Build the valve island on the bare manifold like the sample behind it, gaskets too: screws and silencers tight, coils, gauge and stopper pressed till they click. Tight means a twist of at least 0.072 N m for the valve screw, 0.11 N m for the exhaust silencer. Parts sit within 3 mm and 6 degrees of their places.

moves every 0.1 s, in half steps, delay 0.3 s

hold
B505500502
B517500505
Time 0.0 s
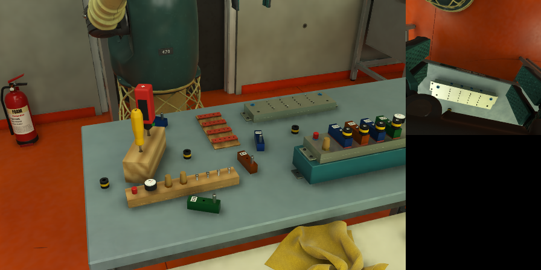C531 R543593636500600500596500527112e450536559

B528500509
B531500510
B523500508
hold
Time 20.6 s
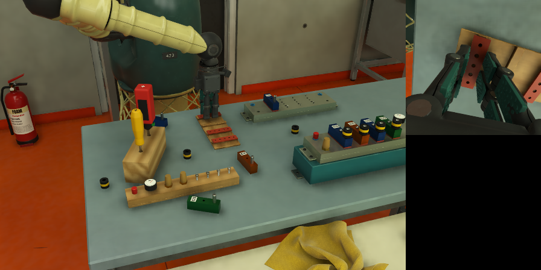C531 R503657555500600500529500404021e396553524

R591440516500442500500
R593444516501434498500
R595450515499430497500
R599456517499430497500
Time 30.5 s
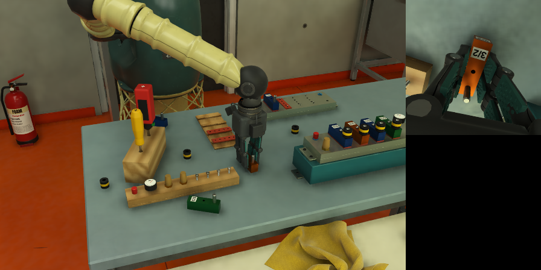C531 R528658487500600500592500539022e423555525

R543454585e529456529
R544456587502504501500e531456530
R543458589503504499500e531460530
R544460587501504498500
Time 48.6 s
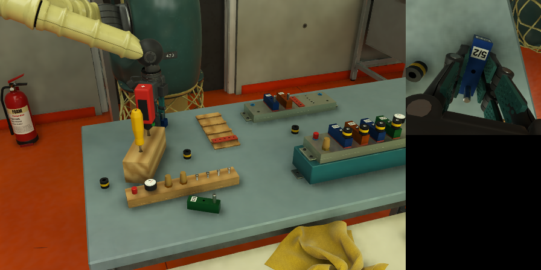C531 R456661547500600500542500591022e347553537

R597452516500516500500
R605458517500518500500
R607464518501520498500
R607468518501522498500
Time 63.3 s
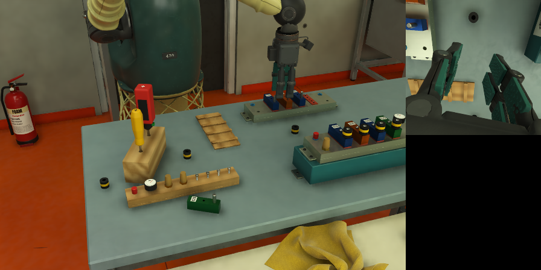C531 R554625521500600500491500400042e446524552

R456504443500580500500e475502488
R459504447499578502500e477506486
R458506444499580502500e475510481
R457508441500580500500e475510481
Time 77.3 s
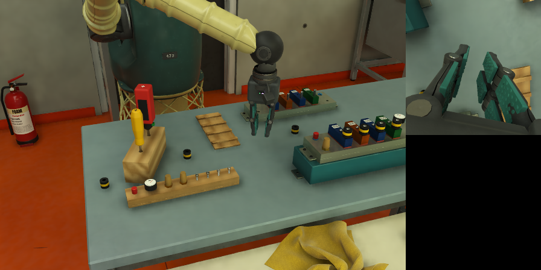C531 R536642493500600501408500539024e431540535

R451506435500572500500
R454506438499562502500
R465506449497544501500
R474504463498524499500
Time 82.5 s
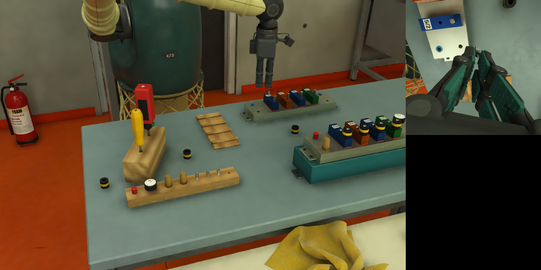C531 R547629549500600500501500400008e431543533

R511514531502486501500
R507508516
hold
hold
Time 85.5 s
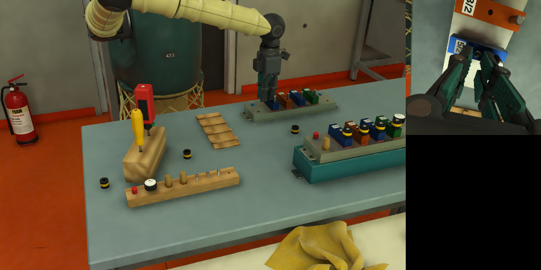C531 R551646561500600500527500404015e439552530

R473444439500542500500
R462476413500562500509
R460498408500574500500
R464508414500578500500
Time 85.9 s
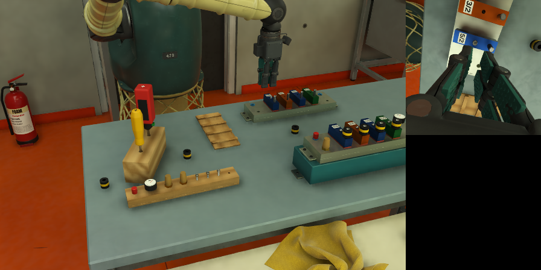C531 R549631557500600500519500402015e433544532

R467512422499578502500e472480506
R468514424499580502500e477478508
R469514429500578500500e480482507
R470514431500578500500
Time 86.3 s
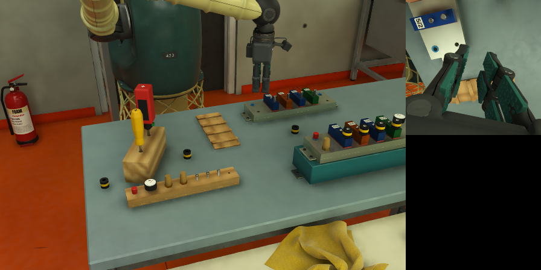C531 R541631538500600500465500406024e424541532

R470514431500578500500
R472512432497578501500
R473514435497580501500
R473512435500578500500
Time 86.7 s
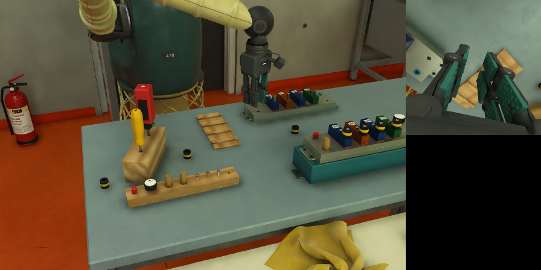C531 R534634523500600501419501442024e420538533

R471514434500578500500
R470514431499578502500
R472514432497578501500
R471512430498578499500
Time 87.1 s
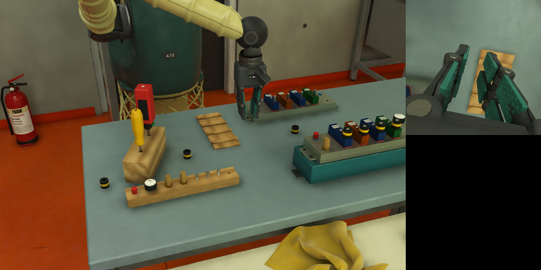C531 R528637508500600501400500498024e419536535

R466514425500580500500
R465514421500578500500
R465514416499578502500
R466512419499570502500
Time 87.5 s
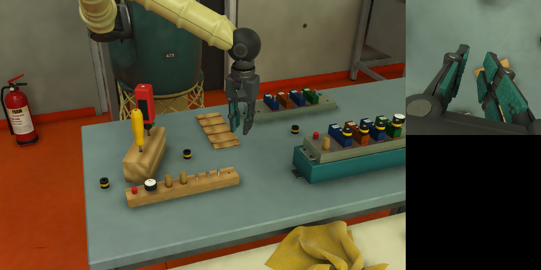C531 R522640493500600500416500553024e419535535

R468512424497558501500
R473510439498540499500
R483506458498522499500
R488502476
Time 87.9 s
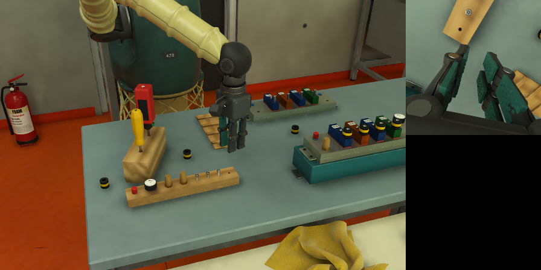C531 R514643475500600501456499590024e421537534

R497502492499502502500
hold
hold
hold
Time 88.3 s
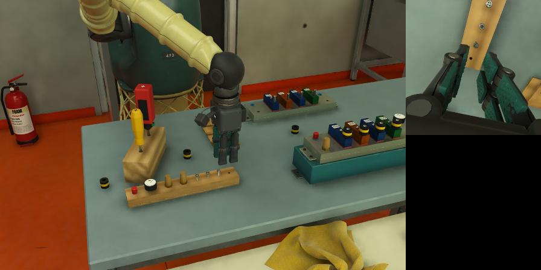C531 R511644467500600500470500595024e421539533

hold
R500510500
R500524500
R499532502
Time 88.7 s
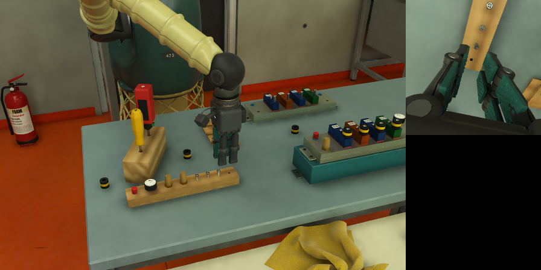C531 R511645467500600500470500595024e422539533

R499530502
R500522500
R500516500
R500510500
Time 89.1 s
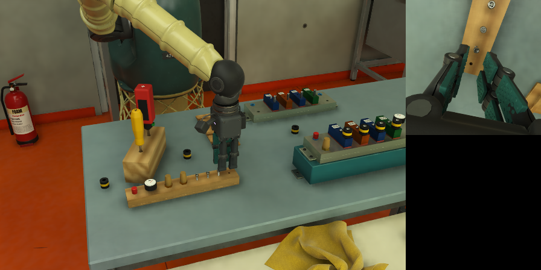C531 R511650467500600500470500595024e422542531

R499506502e504498502
Re503496503
hold
R500500500
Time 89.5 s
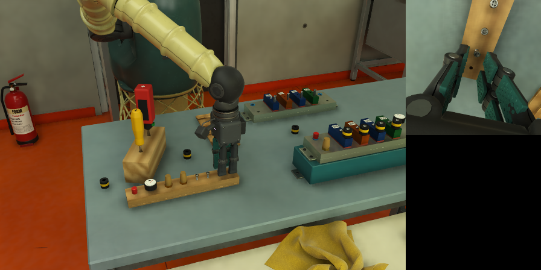C531 R510653467500600500470500595024e423543531

R500500500500500500476
R500500500
R500500500
hold
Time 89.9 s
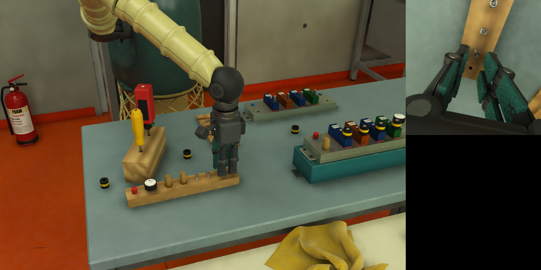C531 R511653467500600500470500595021e423543531

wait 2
R500482500
R502458501
R502426505
R507410514500496500500
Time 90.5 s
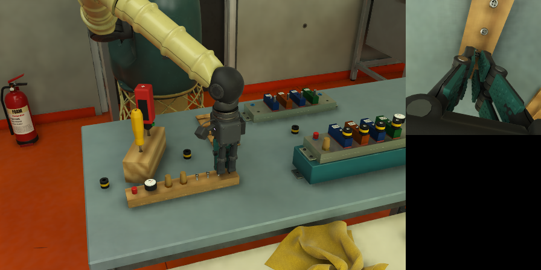C531 R510653467500600500470500595008e423542531

R523422544500472500500
R541446575500448500500
R552468590500432500500
R553478593502422501500
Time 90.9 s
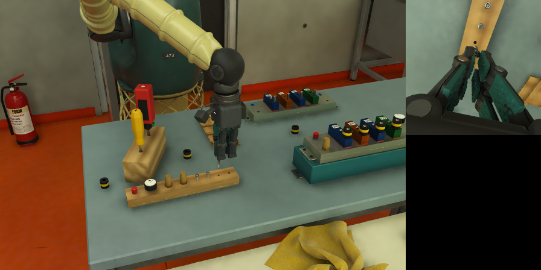C531 R512637469500600500467500594008e420534536

R548486589502420501500
R546490584502420501500
R545490581503420499500
R543492578501420498500
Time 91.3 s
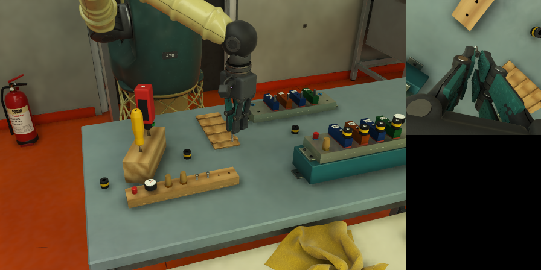C531 R522631488500600499424500565008e420531538

R541492575500420500500
R539490574500420500500e514508497
R539490572502420501500e515510495
R539492572502420501500e516514493
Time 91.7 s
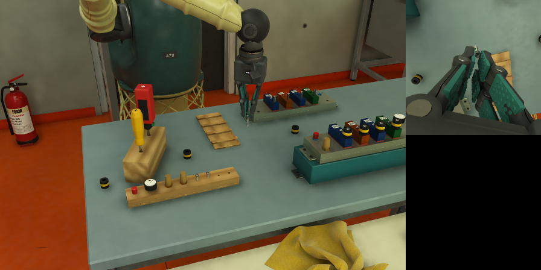C531 R531629505500600499401500511008e421533537

R539492572503422499500
R539492572501422498500
R541492575500420500500
R542494578500420500500
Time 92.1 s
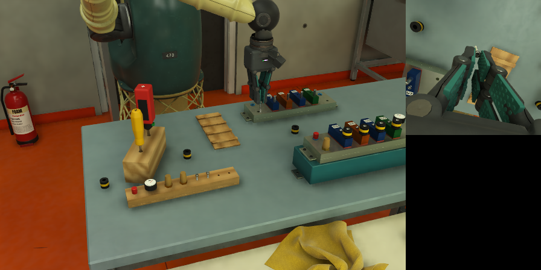C531 R539627521499600500412499452008e425536536

R545496581500420500500
R544498583500420500500
R548506589502422501500
R549512587502426501500
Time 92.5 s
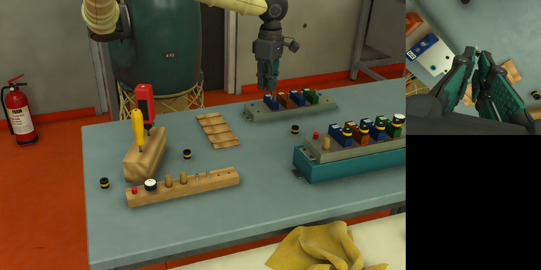C531 R548625537500600499454499411008e432539535

R543524580500438500500
R534532564501452498500
R523530544501472498500
R513524527501488498500
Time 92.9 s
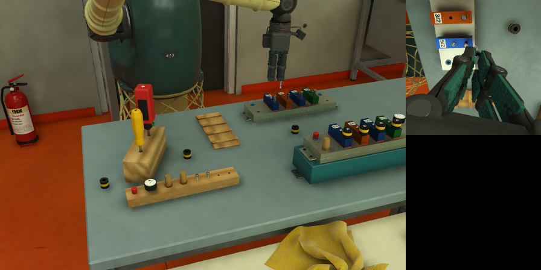C531 R558627556499600500509500400008e444545536

R505512513500496500500
hold
hold
hold
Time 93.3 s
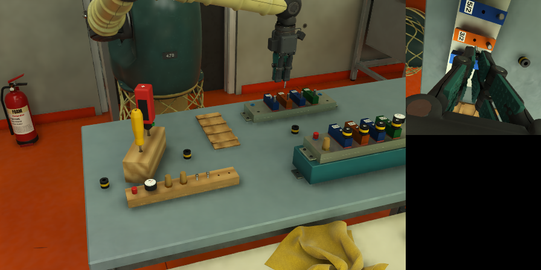C531 R563633564500600500527500404008e448548536

R501514498
R503528499
R503538499
R500540500
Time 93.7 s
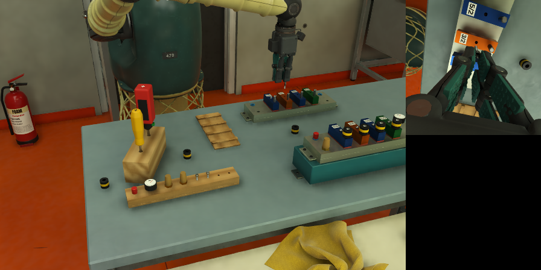C531 R563634565500600500527500404008e449549536

R500532500
R500524500
R500522500
R500522500
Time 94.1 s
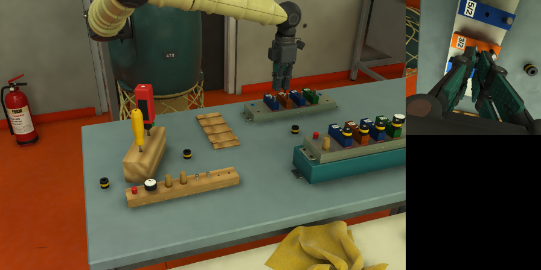C531 R563642564500600500527500404008e451552535

R500518500
R500514500
R500510500
R500506500
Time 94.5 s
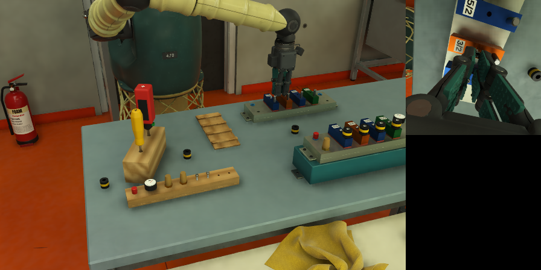C531 R563646564500600500527500404008e451554534

hold
hold
R501504498500500500510
R500504500500500500507
R500504500
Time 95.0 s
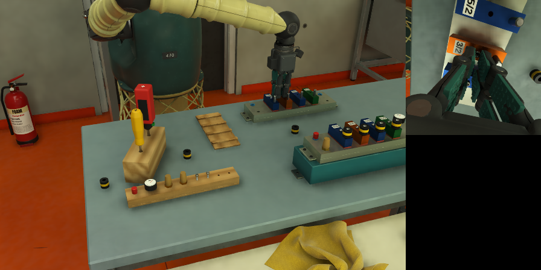C531 R563647565500600500527500404008e452555534

hold
hold
hold
R500490500
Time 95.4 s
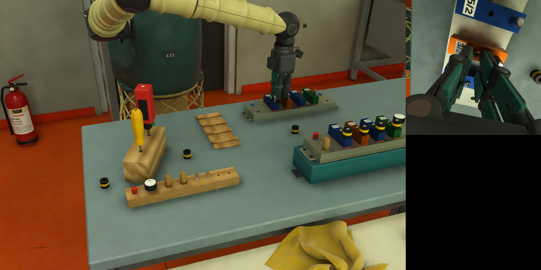C531 R563648565500600500528500404015e452555534

R500470500
R499442497
R498416495
R485420474500514500500
R464446440502538501500
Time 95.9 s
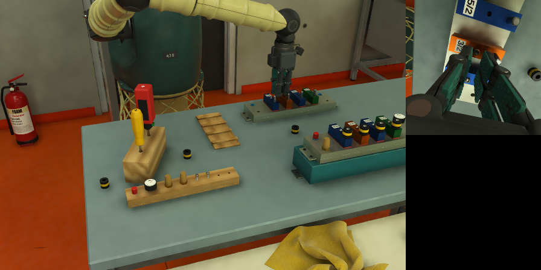C531 R563641564500600499527500404015e450552534

R447480413502560501509
R442500405500572500500
R444508410500578500500
R448512416500580500500
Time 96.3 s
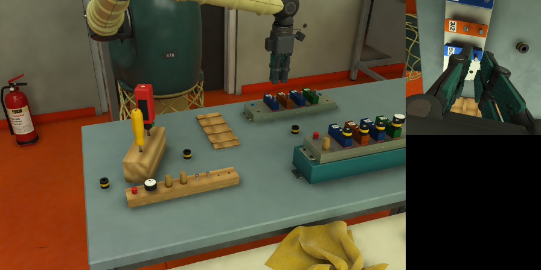C531 R556630553500600500502500400016e440545534

R450514417499580502500
R453514420499580502500e465478505
R456514423500580500500e469478507
R456512428500580500500
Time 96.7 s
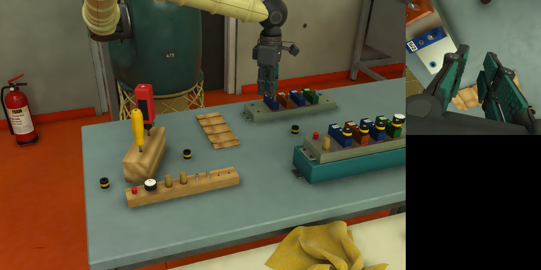C531 R545632534500600500446500416024e428542533

R454514427499582502500
R456514428499580502500
R458514429497580501500
R458514429498580499500
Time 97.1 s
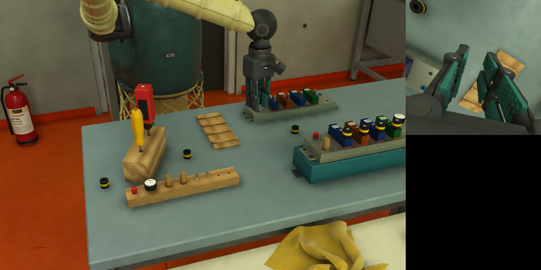C531 R535635518500600501408500461024e422538534

R456514428500580500500
R455514425500580500500
R454514423499580502500
R451514419499580502500
